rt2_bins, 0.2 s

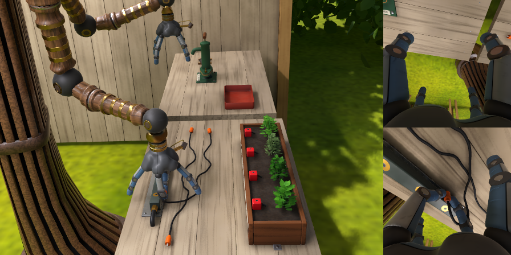R 362 -465 840, 1 0 -100, -35 -94 0, 13, tips 0 -17 179, 122 0 174, 5 16 179, -122 0 174. L 610 368 1065, 0 0 -100, 57 -82 0, 195, tips 0 110 179, 110 0 179, 0 -110 179, -110 0 179. Base. Camera 161 -1708 1731, 22 86 -46, 96 -28 -6

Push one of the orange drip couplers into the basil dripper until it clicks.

0 128 127 128 128 128 128 255 128 127 129 130 128 127 128 128 128 126 128 127 128 128 128 128 128 128 0 128 128 128 128 128 128 128 128 128 128 128 128 128 128 128
